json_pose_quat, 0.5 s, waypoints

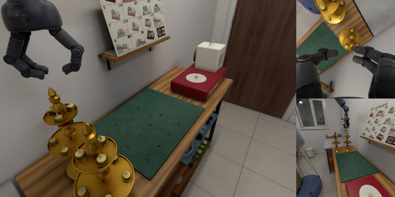R 844 2 1197, 0 1 -100, 73 69 1, 40, tips 0 -32 159, 15 31 160, -15 31 160. Base. Camera 421 186 1373, 47 -67 -57, -84 -55 -5
{"arm": {"position": [0.844, 0.002, 1.197], "rotation": [0.000, 0.395, 0.919, 0.004], "gripper": 0.040, "thumb": [0.000, -0.032, 0.159], "index": [0.015, 0.031, 0.160], "middle": [-0.015, 0.031, 0.160]}, "base": [0.000, 0.000, 0.000]}

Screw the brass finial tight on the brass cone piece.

{"arm": {"position": [0.752, -0.053, 1.217], "rotation": [-0.002, 0.395, 0.918, 0.003], "thumb": [0.000, -0.032, 0.158], "middle": [-0.015, 0.032, 0.160]}}
